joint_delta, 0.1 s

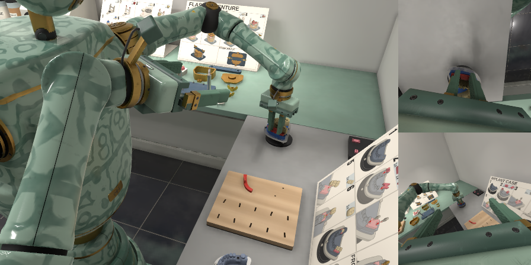R joints 84 38 -44 141 -132 74 24, 370 -1 1287, 43 85 -29, 88 -47 -7, 110. L joints 108 66 -122 90 118 -80 -66, 474 443 927, 1 -1 -100, -94 35 -1, 22. Torso joints 346. Base. Camera 548 -469 1533, -29 76 -58, 94 35 0

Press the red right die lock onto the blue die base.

L514505503509507482510500 B500500500
